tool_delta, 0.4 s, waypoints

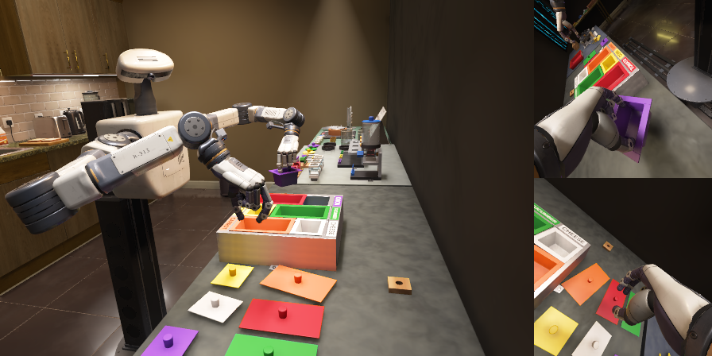R -56 290 721, 0 100 0, 97 0 -25, 30, tips 15 24 124, 24 69 125, 6 69 125, -10 40 66, -21 39 60. L 51 355 1347, 0 100 1, 34 -1 94, 41, tips 12 -8 124, 22 -84 126, 6 -44 74, -9 -40 66, -22 -39 60. Base. Camera 1282, -2 27 96, 100 6 0

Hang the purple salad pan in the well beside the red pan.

R500500500500500500500t500500500i500500500r500500500l500500500 L432429479500500466523t498516498i501485498m500500500r500500500l501500500 B500499500
